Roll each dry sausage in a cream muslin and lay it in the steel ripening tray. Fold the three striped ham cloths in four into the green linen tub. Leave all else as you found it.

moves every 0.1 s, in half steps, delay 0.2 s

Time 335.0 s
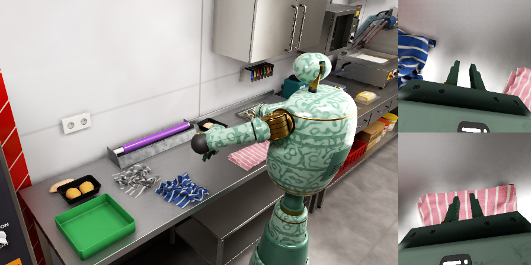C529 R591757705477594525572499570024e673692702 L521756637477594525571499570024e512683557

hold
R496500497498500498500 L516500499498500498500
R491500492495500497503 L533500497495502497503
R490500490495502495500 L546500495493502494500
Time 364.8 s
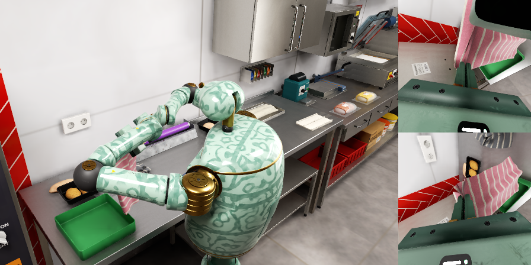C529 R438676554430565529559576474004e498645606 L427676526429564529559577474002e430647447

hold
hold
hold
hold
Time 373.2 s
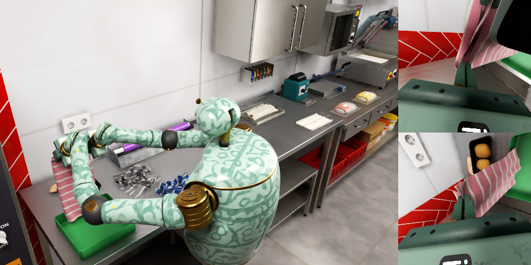C529 R387696555438566542545574450004e477686567 L365695535439567543545574449002e429685452

R510522492 L508520493498500500500
R510520490496500497500 L510520490496500497500
R513518486496500497500 L513518484496500497500
R517518485496500497500 L516518483496500497500
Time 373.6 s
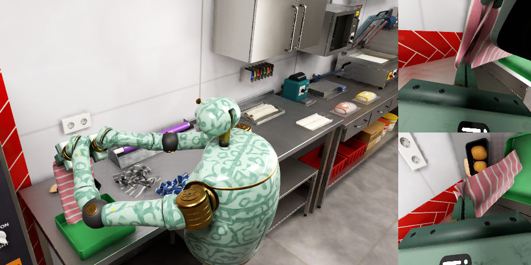C529 R388700554439567542545573449004e477689567 L366699534439567542546573449002e429688450

R519518479496500497500 L518520481495500497500
R519518479495500495500 L519520479495500497500
R519518479495500495500 L519520479495500495500
R518518481495500495500 L518520481495500495500
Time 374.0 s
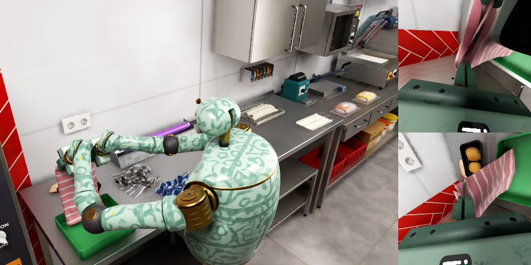C529 R390704551440569541547571447004e478693567 L368703531440569540547571448002e429690447

R518518481495500495500 L516520481493500494500
R520520482495500495500 L518520481493500494500
R521520480495500495500 L519520479495500495500
R521520480495500495500 L519520479495500495500
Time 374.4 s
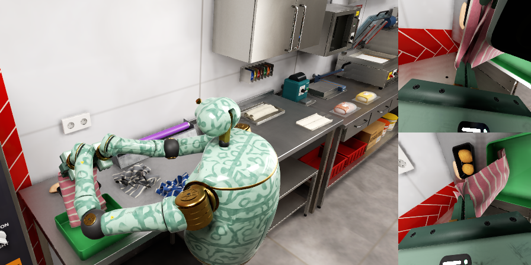C529 R394708546443573538549567445004e479696565 L372708527443573537550567445002e430692443

R519518479493500494500 L519520479493500494500
R519520479493502494500 L519522477493500494500
R521520480495500495500 L519522479493500494500
R521520480495500495500 L519522479495500495500
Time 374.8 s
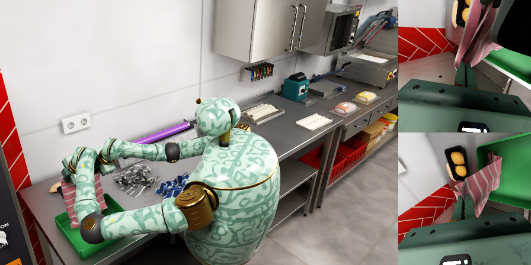C529 R398713542446577535552563442004e480700563 L376712523446577534552563442002e430693440

R521520480495500495500 L519520479495500495500
R521520480495500495500 L519522477493500496500
R519520479495500495500 L519522479493500496500
R519520479493500494500 L519520479493500494500
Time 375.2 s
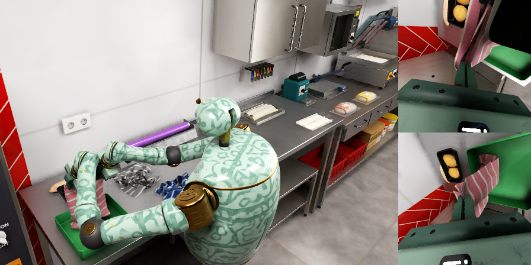C529 R402717538449580532554559439004e481704561 L380716518449580532554559440002e431695436

R519520479493500494500 L519520479493500494500
R521520480495500495500 L519522479495500495500
R521520480495502495500 L519522479495500495500
R519520479495500495500 L519520479493500494500
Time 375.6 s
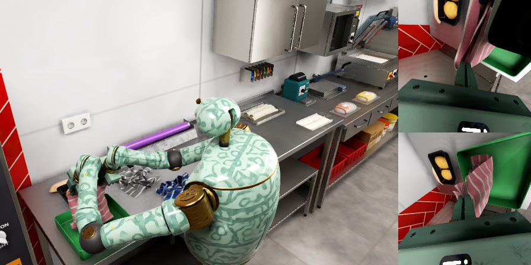C529 R405722534452583528556554437004e483707559 L383721514451583528556554437002e431696432

R518520481495500495500 L516520481493500494500
R518518483495500495500e505510497 L516520481495500495500
R518518481495500495500e504508501 L518520481495500495500
R518518481495500495500e503506505 L518518481495500495500
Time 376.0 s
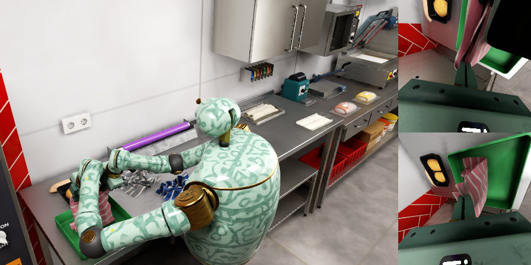C529 R409725530454585526557550435004e484711557 L387725510454585525557550435002e432697429

R518518483495500495500e503504505 L516518481495500495500
R518516483495500495500e503502505 L516520483493500496500
R516516483495500495500e503502505 L516518483493500496500
R516516483495500495500e501502504 L516518483495500495500
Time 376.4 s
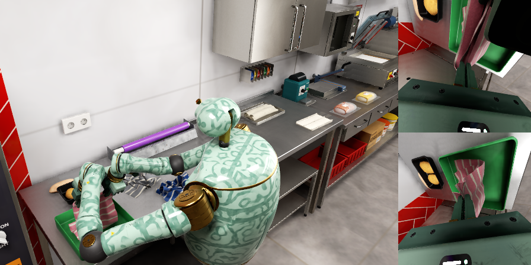C529 R413730526457588522559545433004e485712557 L391729506457588522559545434002e433698426

R515516485495500495500e501502506 L516516483495500495500
R515514485495500495500e503502507 L513516484495500495500
R515514487495500497500e504504503 L513516486495500497500
R515514487495500497500 L513516486495500497500
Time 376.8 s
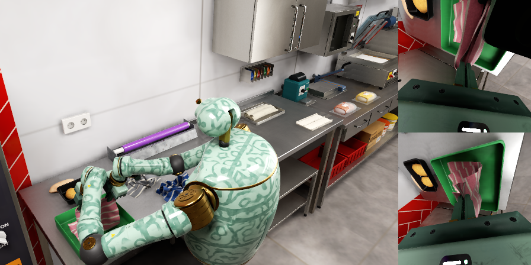C529 R416734522460590519561541432004e485712558 L394733503460590518561541432002e434699424

R513514486495500495500 L513514486495498497500
R513512486 L511514486496498497500
R511512488496500497500 L511512486496500497500
R510510490496500497500 L511510488496500497500
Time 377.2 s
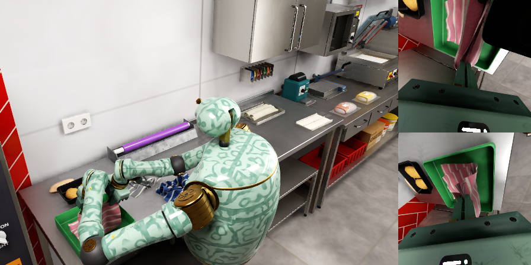C529 R418737519463592516562537431004e486714558 L396737500462591515562537431002e435699422

R508506493 L508506493
hold
hold
hold
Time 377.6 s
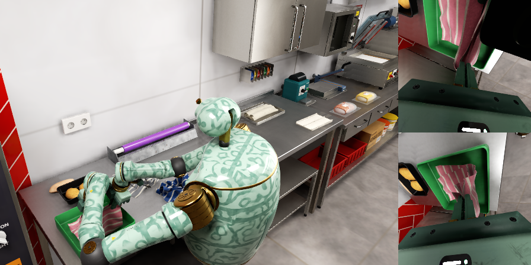C529 R420739517465592514562534430004e487715557 L398739498464592514563535430002e435700421

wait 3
R497502505 L495502505
R494504509 L492506509498500498500
R491506512498500500500 L489508512
R489508514 L489508512
R489510514 L487510512498502500500
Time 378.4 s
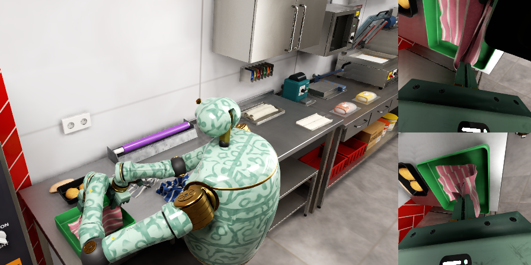C529 R420739518465593514562534430004e487715558 L398739498464592513563535430002e435700422

R489510514498500498500 L489510512
R489510514 L487510514
R488510516 L487512516
R488512516 L487512516498500498500
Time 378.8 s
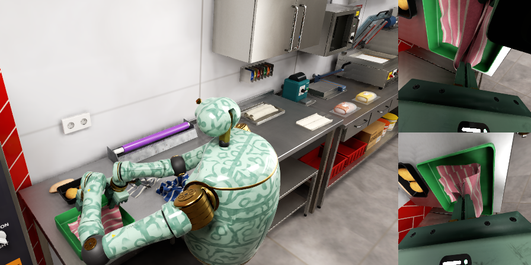C529 R417742521465593513563533429004e487714559 L395742501466593513563533429002e434701425

R488512518498500500500 L487512514
R486512518 L485512515498500500500
R486514518498500498500 L484514517498500500500
R486514518498500498500 L484514517498500500500
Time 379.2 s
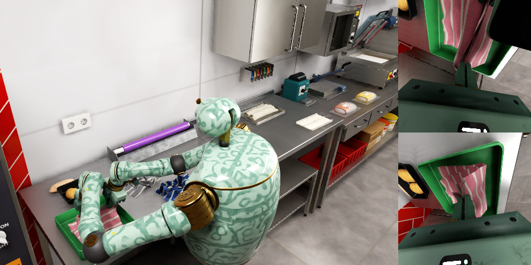C529 R414744524466593512563532429004e486714561 L392744505467594512563531429002e434702430

R486516518498500498500 L484516517498500500500
R486516518498500500500 L486516518496500499500
R486516518496500499500 L487516516
R486518518496500497500 L485516515498500500500
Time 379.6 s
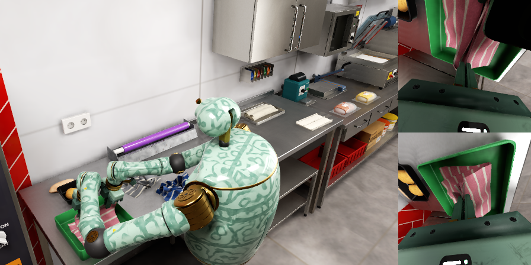C529 R411747528468594511563530429004e486713562 L389748508468594511563530428002e434703435

R487520516 L485518515498500498500
R488520516498500498500 L485520515496498497500
R488520516496500497500 L487520516
R488520516 L489520514498500500500
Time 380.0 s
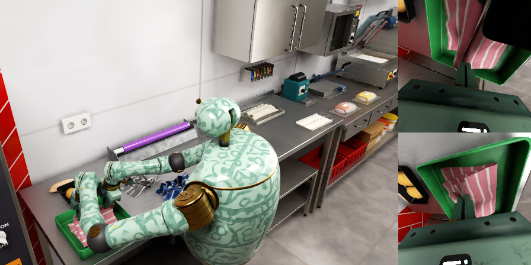C529 R408751531469595509564528428004e486712563 L386751511470595509564527428002e434703441

R489522514498500498500 L489522512496500499500
R491522512498500498500 L487522512
R491522512496500497500 L487520512498500498500
R491522512496500497500 L489520512496500497500
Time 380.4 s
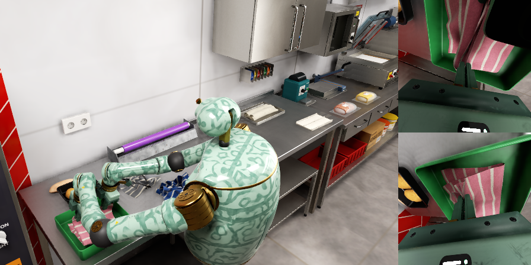C529 R405755534470595507564526428004e485711563 L383755514471595507564525428002e434704447

R491520512496500497500 L489520512
R491520512 L490522510496500499500
R492520511496500497500 L490522510
R494522509 L490520508496500499500
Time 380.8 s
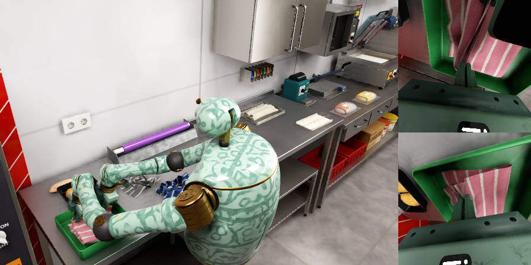C529 R403761537473596505565522427004e484710562 L381761517473596505565522427002e435704454

R494522507496500497500 L492520507496500499500
R496520507 L495520505
R497518505498500498500 L495520503498500500500
R499518504 L498518502
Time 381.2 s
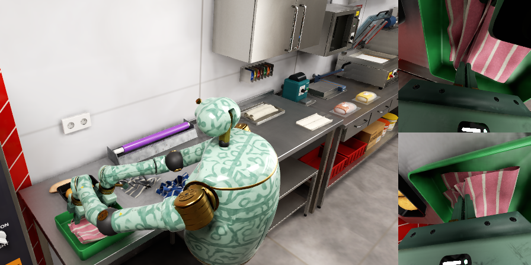C529 R401765539474596503565520427004e484709560 L379765519474597503565520427002e436704460

R499518504 L498518502498500500500
R500518502498500500500 L498518502498500500500
R500516502 L498516502
R502510500 L500508500498500500500
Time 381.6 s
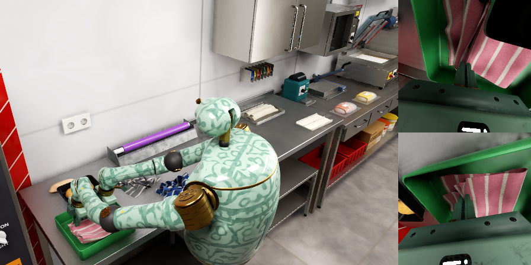C529 R400769540475597502565518427004e483708558 L378770520475597502565518426002e437705464

R502502500500500498500 L500502498
hold
hold
hold
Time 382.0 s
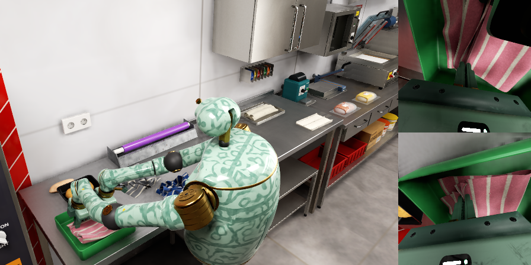C529 R400772540476597501565517426004e483708557 L378772520476597501565517426002e438705466

R502504498 L500502500500498500500
R502508498 L500506500
R504508499 L500506500500498502500
R502506498500500500508 L500504500500500502510
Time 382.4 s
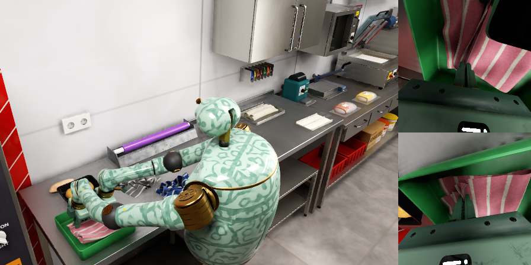C529 R400772540476597501565517426004e482707557 L378772520476597501566517427002e438705467

R502504502 L500502502
R497500504500500500512 L497500504500500500513
R497498504 L497498505
R495498503500500500508 L495498505500500500508
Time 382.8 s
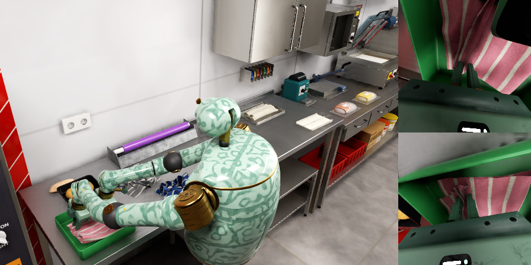C529 R400773540476597501565517426018e482708556 L378773521476597501566517427018e439705467

R497500505 L495498505
R494498507500500500508 L496496507500500502508
R494498509 L494498507
R494496507500500502508 L494498507500500500508
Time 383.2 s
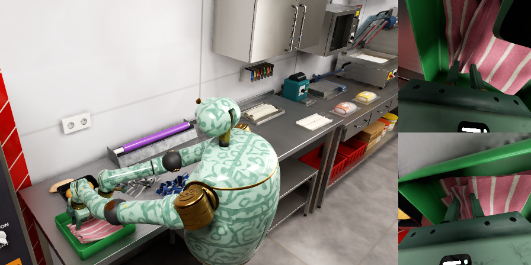C529 R399773541476597501565517426034e482706555 L376773522476597501566517427034e439703471

R495498505502500502500 L494496509502500500500
R494498507 L494494507
R495494503 L497494505502500502500
R497490504502500502500 L497492504502500502500
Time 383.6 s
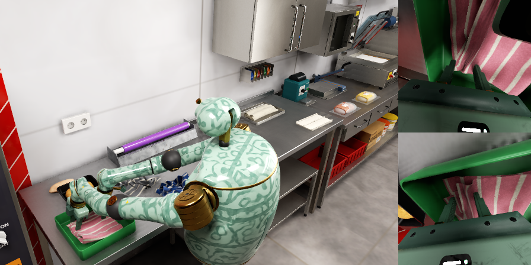C529 R397773543475597502565518426042e481704554 L375773524475597501566518427042e441702475

R500486502 L500488502
R502480502502500500503 L500480500500500500503
R500472500 L502472500
R500466500 L502466500
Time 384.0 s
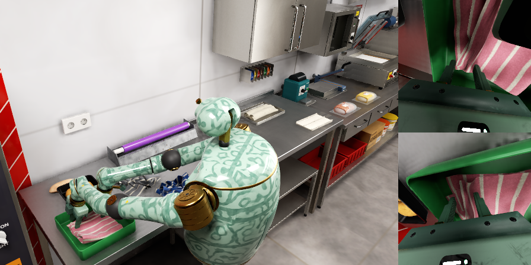C529 R397771544474597502565519427042e481704555 L374771524474597502565519427042e440701475

R502460498 L502460498
R504454499 L503454496
R509448498500500498500 L507448495502500498500
R517442495503500496500 L514442493503500496500
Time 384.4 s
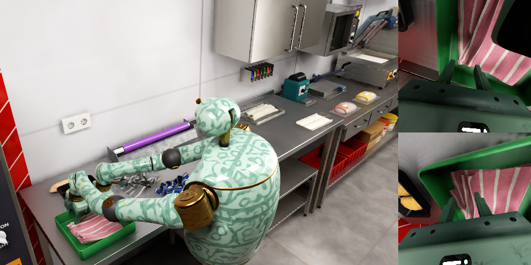C529 R397764543474597503565519427045e481704558 L375763524474597502565519427045e438700471

R526440493501502494500e505500526 L521438488501500494500
R534440495499502494500 L527438487500502492500
R543440499500500490500 L535440489500502490500
R553440501501500488500 L544440493499502487500e487480475
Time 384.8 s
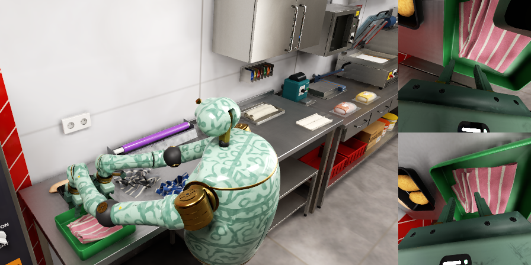C529 R401752542477597504565518426045e482705563 L377752522477597503566518427045e435699464

R560446504499502485500 L552446497499502485500
R564450507499502485500 L555450499499500485500
R562460509499500487500 L553458501499500487500
R558466508500500490500e507488546 L549466502498500489500
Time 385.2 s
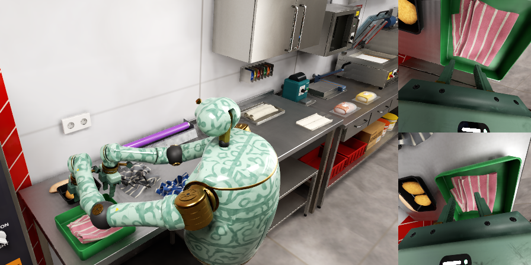C529 R411740543484599503566513426045e483706568 L386740521484599504566513426045e432695458

R544478505502500490500e503478544 L540478502500500492500
R532486505502502492500e501476535 L530486502501500494500
R518494502e500486518 L516494499
Re500494508 L506498499
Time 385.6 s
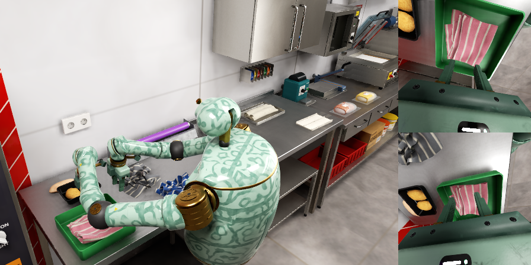C529 R422734545490599504566510426045e485705576 L395734521490599503567509426045e431693455

L502500500500500498500
L502500500
B500499499
B498495493
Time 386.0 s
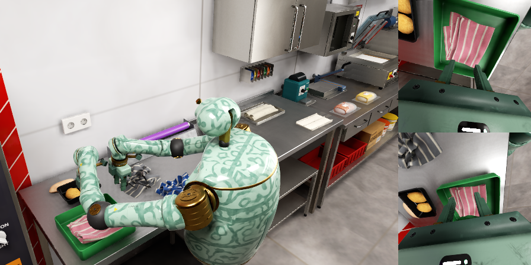C529 R423733545491600504566509425045e485703579 L396733521491600504567509426045e431693454

B496487481
B492477466
B489468453
B486461443
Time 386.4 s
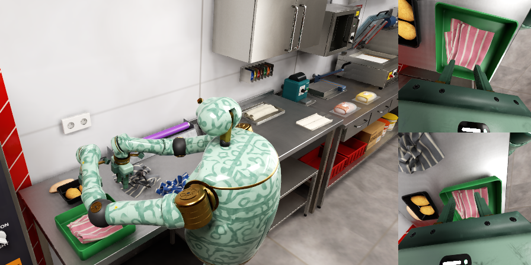C529 R426733550492600505563509423045e488703582 L399733528492600504564509424045e432693459

B484456437
B482453431
B482454431
B483455433
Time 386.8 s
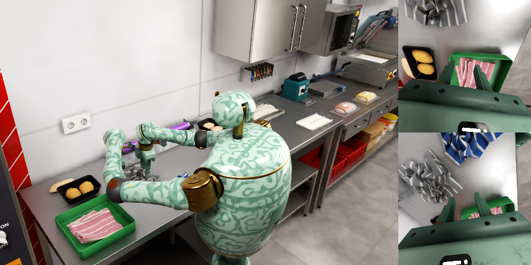C529 R450733581493600506550509414045e514703600 L419733564493600505551508414045e439693487

B485459440
B488466450
B490473461
B494482475
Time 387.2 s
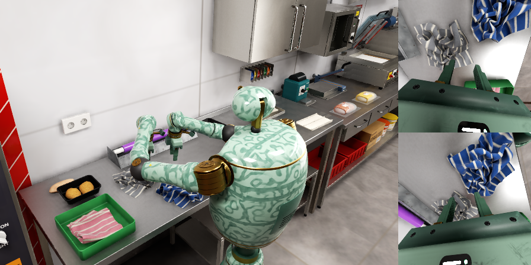C529 R482733610493600507533508406045e548703616 L448733598493600506534508406045e453693520

B498493489
hold
hold
hold
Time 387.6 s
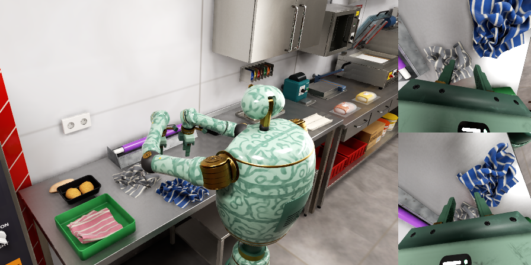C529 R494733618494600507527509404045e564703621 L460733608493600507528508404045e461693533

hold
hold
hold
hold
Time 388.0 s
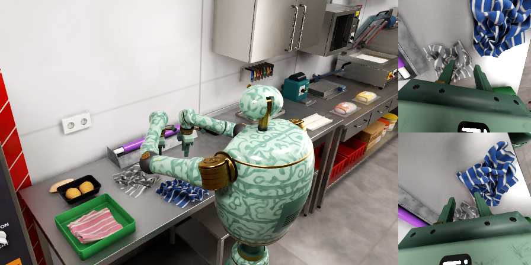C529 R493733617494600507527509404045e563703621 L459733607494600507528509404045e461693532

hold
hold
hold
R500494498e504482509 L500494498
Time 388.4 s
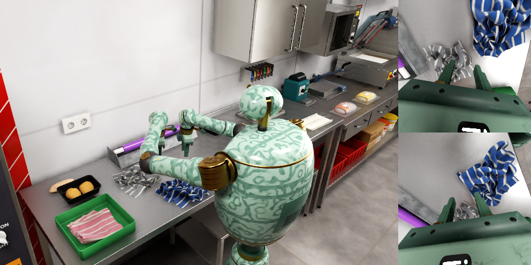C529 R492733617494600507527509404045e563703621 L458733607494600507528509404045e461693532

R500482498e509446524 L500482498e496474497
R502464500e512414531 L500464498e496450497
R502450500e511400527 L502450500e498438498
R502442498e506400520 L502440500e500436498
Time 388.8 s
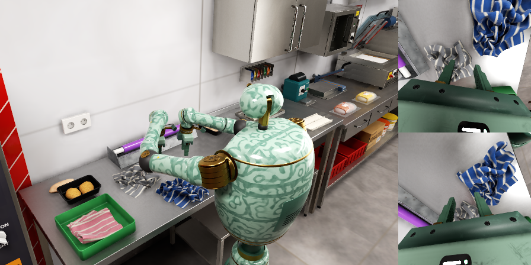C529 R492731617494600508527509404045e564699623 L458731607494600507528508404045e460691532

R500450498e506418511 L500450498e500444498
R500458500e505434505 L500458500e500452498
R500464500e504442503 L500464500e502458498
R502462500e504438503 L500462500e502458498
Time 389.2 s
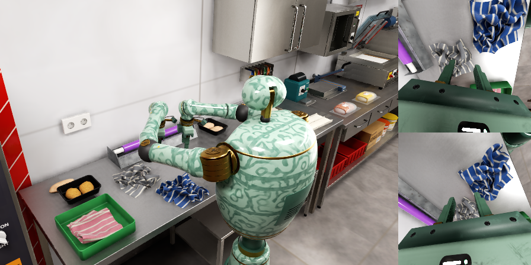C529 R493720617494600508527509404045e565679627 L459720607494600507528509404045e460678532

R502466498e504440503 L500468498e502458498
Re502456500 L502482498e502472498
R500496500
hold
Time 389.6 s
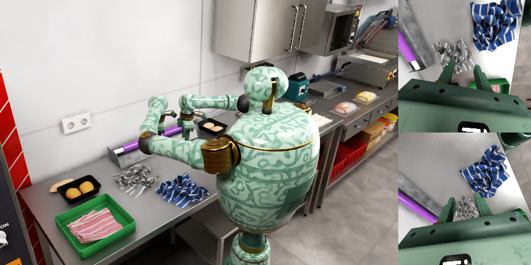C529 R493713617494600507527509404045e566666628 L459713607494600507528508404045e461669532

hold
hold
R510500492500496500500 L508500481500496500500
R517502485500492498500 L516504464500492500500
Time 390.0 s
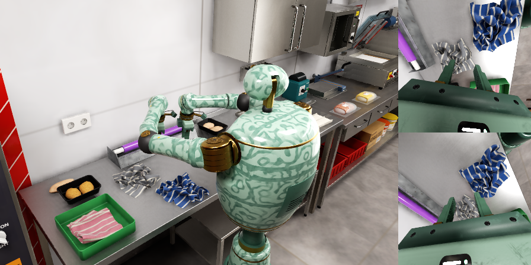C529 R492713617494600507527508404045e566664628 L459713607494600507528508404045e461668531

R522508482498490498500 L520508451498490498500
R523510480498490498497 L523510450498490498497
R524514481498488498500 L525514448498488498500
R528516481498486498500 L526518446496486497500
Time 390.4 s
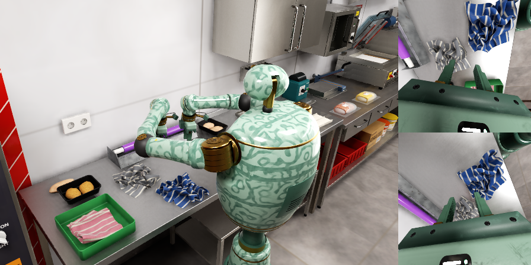C529 R495714615494600507531508405045e568665629 L461714602494600507533508406045e458669526

R531518478498486498500 L528520445497486495500
R531522478498486498500 L528522445497486495500
R530526476498486498500 L530526447496484497500
R532528476498486498500 L529530449496484497500
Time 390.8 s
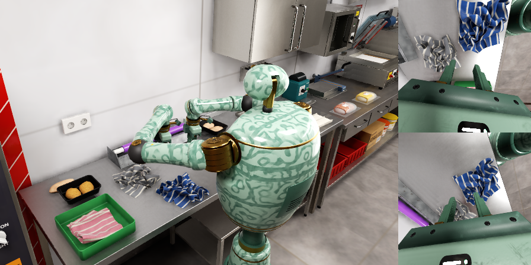C529 R502718610495600505541507409042e571667631 L467718590495600505542507410042e454670517

R534530476498484498500 L530532453498484498500
R534532476498484498500 L531532458499484496497
R534534476496486497500 L531534459496486497500
R534536476496486497500 L531536461496488497500
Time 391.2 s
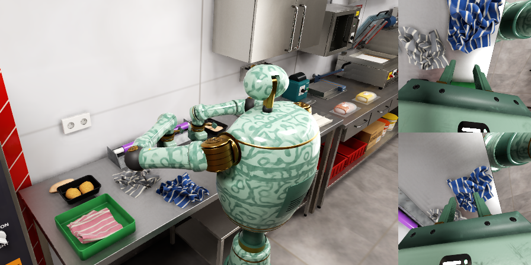C529 R507724606496600504550505413042e575671632 L472724581496600504551505414042e452673509

R533540478498488498500 L530540465498490498500
R531542480498490498500 L529542469498490498500
R529544479498490498500 L526544473496490497500
R529544479498490498500 L523546476496492497497
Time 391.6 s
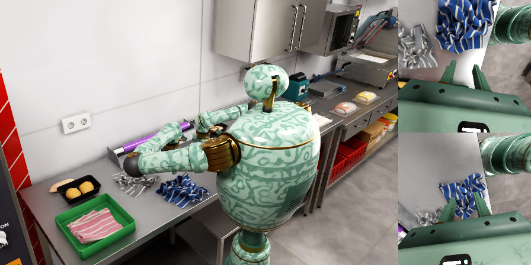C529 R514732602498600502558503419042e579677633 L478732573498600503559503419039e451677504

R528546483498492498500 L523546480498494498500
R526546485498492500500 L522544482500494500500
R523540486498492500500 L519540486498494500500
R519534486498494500500 L517536489498494500500
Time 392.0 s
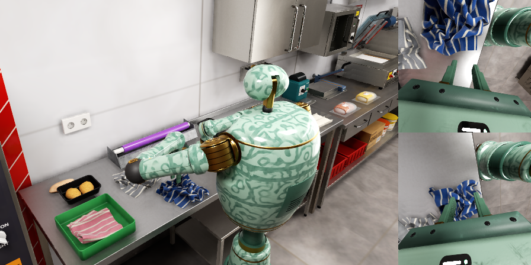C529 R520741598499600501564501423042e583683632 L483741568499600501564501423036e453682502

R512522492 L509524494
R505508497
hold
hold
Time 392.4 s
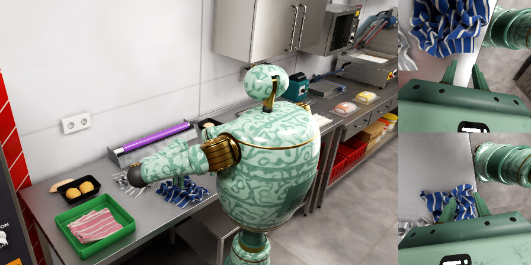C529 R524748595500600500567500425042e586688631 L487749566499600500567500426036e454686501

R500506498500502500497 L502504500500498500500
R499514496500504500500e498516491 L506512501500496500500
R497520493500508500500 L508520502500496498500
R498522491500510500500 L505522503500494498500
R498522491502510500500 L505522503500494500500
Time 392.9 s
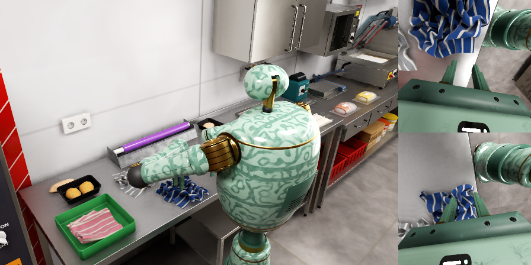C529 R524749595500600500566500425039e586689630 L487749566499600500567500426036e455687501

R498524491500510500497 L507524504500494500500
R497528493500510500500 L507526504502494500500
R497530495500512500500 L506528501500494500497
R497528493500512500500 L506528501500494500500
